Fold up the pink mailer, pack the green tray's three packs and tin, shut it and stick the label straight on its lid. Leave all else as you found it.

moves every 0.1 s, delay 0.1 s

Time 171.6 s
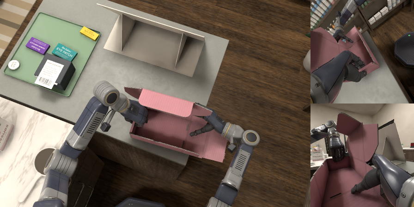C570 R529791343414551503470444577095t519494625i525600625m504607626r487607622l472605602e548775257 L475785341484598505405483526003t516462624i521444625m505443624r488442620l473437609e414763297

hold
hold
hold
R495500500t489495498 L498505500t502470486i495513494m500506498
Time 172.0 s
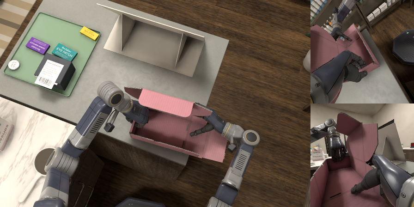C570 R529791343414551503470444577094t519494625i525600625m504607626r487607622l472605602e548775257 L475785341482598506405481525003t517463624i525445624m505444623r488443620l473437609e415763298

R498492501t496498499i500499500 L500501500t500488496i498505498m500502499r500501500
R510490499t502500500i500501500 L500500500t500501500i501500500m500499500r500499500l500499500
R524492495t505500501i500503500 Lt500502500i502498500m500498500r500498500l500498500
R531493492t503497500i499506499 Lt500502499i502497500m500497500r500496500l500496500
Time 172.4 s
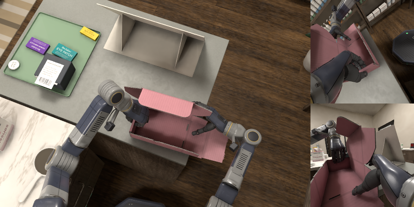C570 R534788343414551504470444577096t518492624i525601625m504607626r487607622l472605602e549774257 L475785342481598505405480525008t517466625i525444624m505442624r488442620l473436609e415762298

R532494492t499496499i498505499 Lt500503499i501496500m500496500r500495500l500495500
R531495492t498497499i498503499 Lt499512499i500488501m500488501r500489501l500489500
R530496492501500499500t498498499i498501499 Lt499520500i498480501m500485501r500486501l500482501
R524497493502502493500t498499500 Lt499524500i498475501m500474501r500480502l499476499
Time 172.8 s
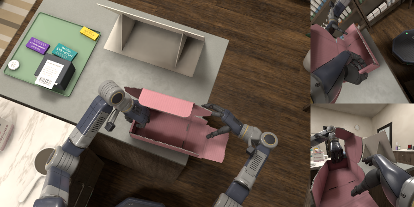C570 R548786340414551505470443576096t517488623i522605624m504607626r487607622l472605602e556770259 L475785341481598505405480525029t516476624i525432625m505432624r488431621l473424609e415762298

R519499494504503486500 Lt499526500i499472500m499471501r500476501l499476496
R516500493505504483500i499501500 L500501499t500523500i497474500m499474502r500473502l500482494
R515500493505504483500 L501503499500499499500t500518499i497482499m499480500r500476499l500488494
R514501493505504483500 L501504499t500513498
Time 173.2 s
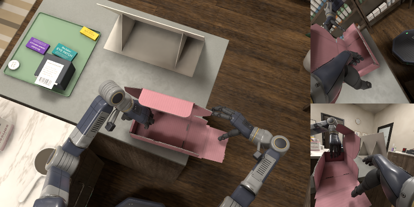C570 R556787337429569513461446575096t515488623i521607624m504607626r487607622l472605602e557772254 L476786341481598505405480524091t516505624i522398626m504400626r488400623l472399604e415763298

R515501494506505483500 L501504499500499498500i499496499m500494499
R515502494506505483500 L502504499
R515501493505504483500 L501503499499499499500
R514501493505504483500 L501503499499499499500
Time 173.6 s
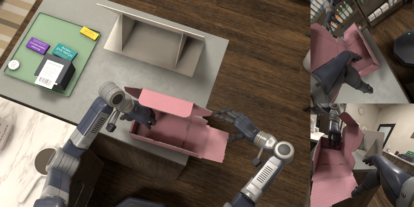C570 R564788335450583524453451573096t515488623i521606624m504607626r487607622l472605602e557774249 L477787341483598504404482523096t515512623i521396625m504394625r488394622l472395602e415764297

R514502494505504483500 L502504499500499498500
R514502494505504483500 L502504499500499498500
R514502494505504484500 L501503499500499498500
R508501496503502490500e500503492 L501503499
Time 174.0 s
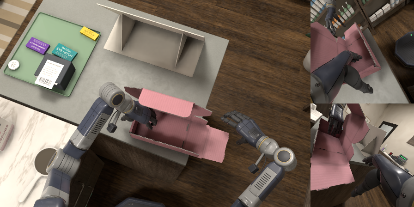C570 R572790333474591533446458573096t515488623i521606624m504607626r487607622l472605602e554777245 L478789341485599503404485522096t515512623i521396625m504394625r488394622l472395602e416765296

R502500498501501497500 L501503499500499499500
L501504499500499499500
L501504499500499498500
L501503499500499498500
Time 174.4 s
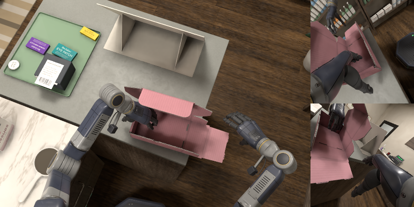C570 R573790333477591534446459573096t515488623i521606624m504607626r487607622l472605602e555777244 L479791341487599503403487520096t515512623i521396625m504394625r488394622l472395602e416766295

L501502499
L501501499500499499500
L500501499
hold
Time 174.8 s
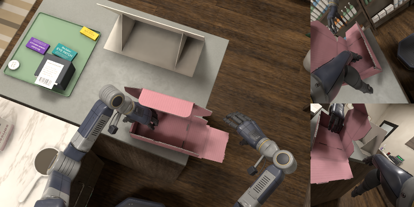C570 R573790333476591534446459573096t515488623i521606624m504607626r487607622l472605602e555777244 L480792341489599503403488519096t515512623i521396625m504394625r488394622l472395602e416766294

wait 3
R499499498 L499499499
L498499499
hold
L499499499
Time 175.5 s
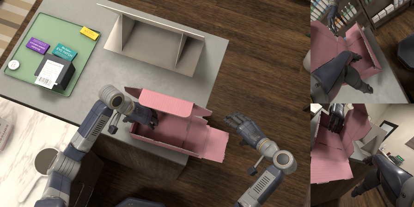C570 R573790333476591534446459573096t515488623i521606624m504607626r487607622l472605602e555777244 L479792341488599503403488519096t515512623i521396625m504394625r488394622l472395602e415767294

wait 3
Rt512508502i501505498m500502499
Rt544535498i502515493m500512497r499506498l499501499
Rt560565482i504530481m500531489r498518492l496506496
Rt544587461i505530478m500535485r497526486l492513490
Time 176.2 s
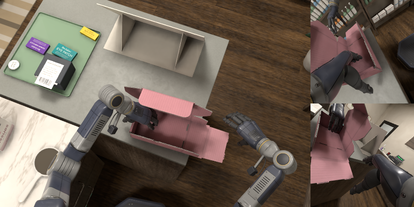C570 R573790333476591534446459573094t543505625i522615620m504614624r487610621l472604602e555777244 L479792341489599503403488519096t515512623i521396625m504394625r488394622l472395602e416766294

Rt505584453i504524478m500532481r496528481l490516487
Rt482556466i502511488r497516488l492513486
Rt482526484i501505494m500509492
Rt489507498i501499500m500496504r500499501
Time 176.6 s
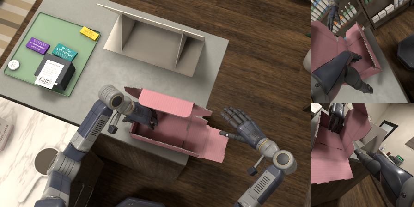C570 R573790333476591534446459573033t565598577i526641601m504651605r483639603l462620590e555777244 L479792341489599503403488519096t515512623i521396625m504394625r488394622l472395602e416766294

Rt494495509i502493507m500453523r501481512l499496503
Rt488487515i503484513m501403506r504427513l505461516
Rt480481516i502476516m501398459r507401476l514424498
Rt479484510i501480512m501435439r506422443l517425464
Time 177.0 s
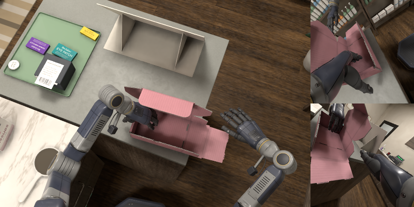C570 R573790333477591534446459573000t552592588i528628612m505580624r485593621l464599604e555777244 L479792341489599503403488519096t515512623i521396625m504394625r488394622l472395602e416766294

Rt484489506i500488505l507456449
Rt493496500i500495501l505489467
Rt498497501i500501499m500501495r500502493l504501491
Ri501503498r500501497l501501496
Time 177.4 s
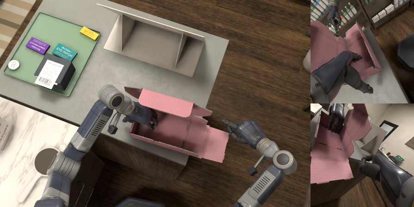C570 R573790333477591534446459573000t533580595i528606624m506539566r490537561l478536558e555777244 L479792341489599503403488519096t515512623i521396625m504394625r488394622l472395602e416766294

Ri501504497l501500498
Rt500499499i501504497l500500498
Rt499500499i500504497l500500499
Ri500504497
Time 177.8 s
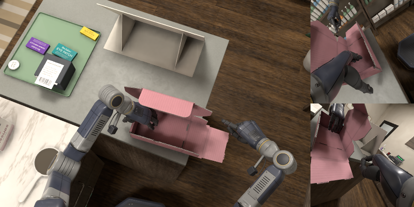C570 R573790333476591534446459573000t532578594i528606624m505540564r490538558l478538554e555777244 L479792341489599503403488519096t515512623i521396625m504394625r488394622l472395602e416766294

Ri500504497l500501499
Ri501504497
Ri501504497
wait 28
R489514512500495500500 L499510499500501500500
R478526523500490500500 L499519500
R469522520 L499521501500501500500
R466510509501498500500 L499517500
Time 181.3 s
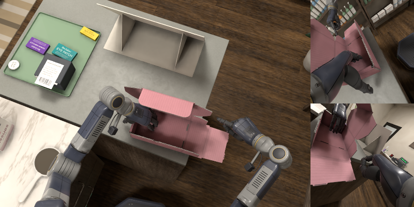C570 R566797339473591531440459568000t532578594i528606624m505540564r490538558l478538554e554776247 L480796341489599503403489520096t515512623i521396625m505395625r488394622l472395602e416768292

R468504495501498500500 L498516499
R475503485 L498515499m498498502
R481503477500497500500 Li500498499
R482503474500495500500i501504497 Lm498498503
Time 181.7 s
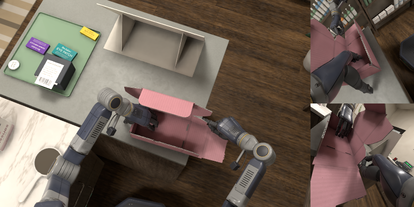C570 R554799336473591531438459567000t532578594i528606624m505540564r490538558l478538554e547781241 L480797341494600503402493521096t515512623i521396625m505395623r488394622l472395602e415768291

R476502479500496500500i501504497 Li500497499m497497503
R468502488i502504496
R463501499499503500500i502505495 Li500495498m497496503
R464499510499509500500i502504495 Li500499500m497495503
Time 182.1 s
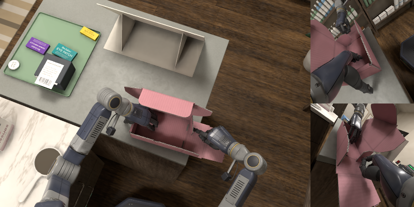C570 R542800328472591530436459565000t532578594i528608623m505540564r490538558l478538554e539784234 L480797341495600503402494521096t515512623i521394624m505395624r488394622l472395602e415769291

R470498521500511500500i502504496
R481498523501509500500i502506497 Lm496495502
R504500500500499500500i501503499
R524500473499490499500
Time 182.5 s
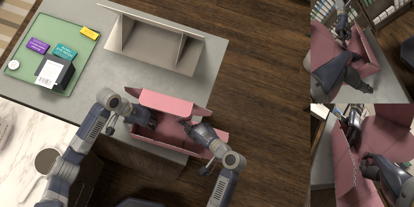C570 R531799335476591533444459572000t532578594i530611618m505540564r490538558l478538554e536785233 L479797342495600503402495521096t515512623i521394624m505394625r488394622l472395602e415769291

R532494463494489495500 Lm495495501
R531488465490492491500i499500501
R536489468491492492500i499499502
R540493468494491495500
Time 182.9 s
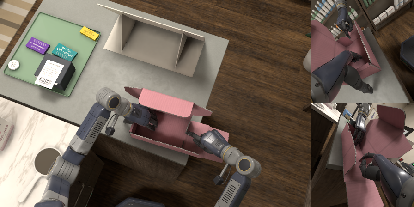C570 R544796320481596522431471567000t532578594i530612619m505540564r490538558l478538554e540784234 L479797341495600503402494521096t515512623i521394624m505395626r488394622l472395602e415769291

R533497462497492498500i499498502 Lm495494501
R519499455498494500500
R498499456498496500500
R481499465498498498500
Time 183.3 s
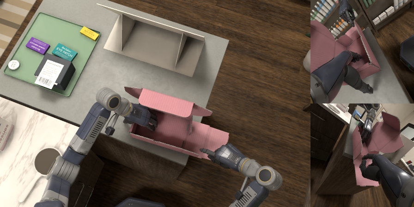C570 R555795302481597517424475561000t532578594i529610621m505540564r490538558l478538554e539785231 L479797341495600503402495521096t515512623i521394624m504395626r488394622l472395602e415769291

R474498490497499496500
R477497515496498496500 Lm495493500
R490498533497495498500 Lm496493500
R502499541498493500500
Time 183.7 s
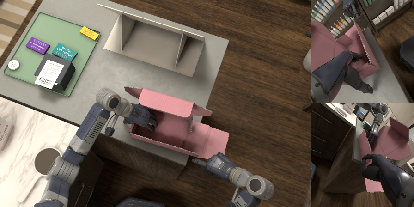C570 R544793301486598512421482559000t532578594i529610621m505540564r490538558l478538554e538785231 L479797341495600503402494521096t515512623i521394624m504394625r488394622l472395602e415769291

R498501542500492500500e529489526
R487503539501491500500
R475504528500490500500
R466503516500489500500
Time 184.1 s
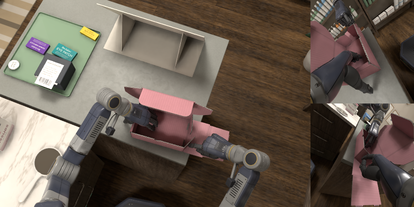C570 R541794317485598509414482548000t532578594i529608622m505540564r490538558l478538554e547780242 L479797341495600503402494521096t515512623i521394624m503394625r488394622l472395602e415769291

R464503501501489500500i500503499
R471502492501491500500i500504498
R500500499500500500500i501504498
R528496510500508501500t501500500i501501499 Lm497494501
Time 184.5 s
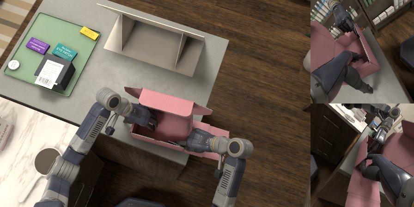C570 R528795318484598507408483536000t531578595i528610621m505540564r490538558l478538554e546781243 L479797342495600503402494521096t515512623i521394624m504393625r488394622l472395602e415769291

R536483516500508501500i501500500 Lm497495501
R531471514500504500500i501499501
R531468505500503499500i500499501
R535472494500503499500
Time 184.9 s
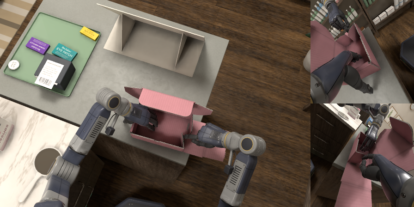C570 R542786324484598509412482544000t532578594i529611621m505540564r490538558l478538554e553776249 L479797342495600503402494521096t515512623i521394624m504393625r488394622l472395602e415769291

R541484488499502499500e523490499 L500514498
R545496487499500499500e530488491
R547506488499500498500e533486485
R546512489499499498500e533484482 Lm497496502
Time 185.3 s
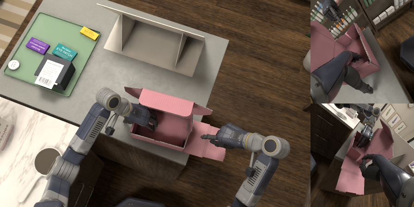C570 R560780318486599508413484546000t532578594i529610621m505540564r490538558l478538554e565771246 L479797342495600503402494521096t515512623i521394624m504393625r488394622l472395602e415769291

R543520491498499498500e526486485
R541526492498499497500e517490491
R538530493499498497500
R534529493499498497500
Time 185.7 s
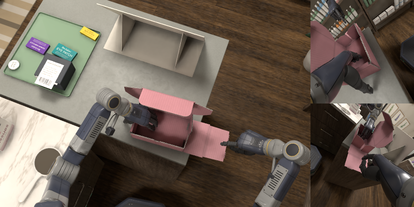C570 R579789314490599506412488545000t532578594i529610621m505540564r490538558l478538554e574766241 L479797341495600503402494521096t515512623i521394624m504394626r488394622l472395602e415769291

R521518496
R508506499
hold
hold
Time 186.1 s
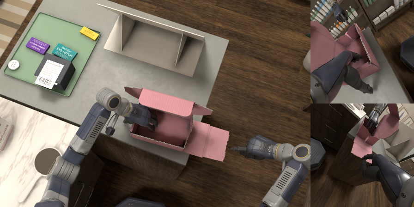C570 R586796312492600505411490544000t532578594i529610621m505540564r490538558l478538554e575765241 L479797342495600503402495521096t515512623i521394624m504394626r488394622l472395602e415769291

Lm498495500
hold
R500501502
hold
